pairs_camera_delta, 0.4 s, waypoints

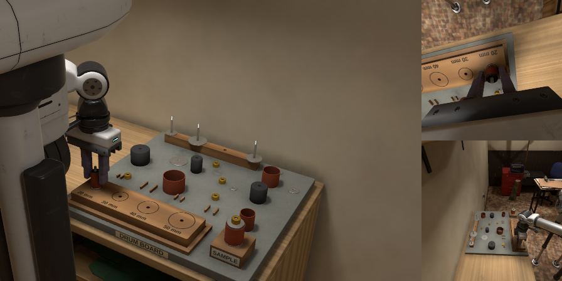R -256 77 1053, -7 89 46, -88 -27 39, 32. Base. Camera 1455, 7 -89 -46

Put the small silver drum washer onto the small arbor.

position x=+13 y=-49 z=-23 rotation rx=+0.2 ry=-1.8 rz=-0.9 | base forward=+0 left=+0 turn_left=+0.0
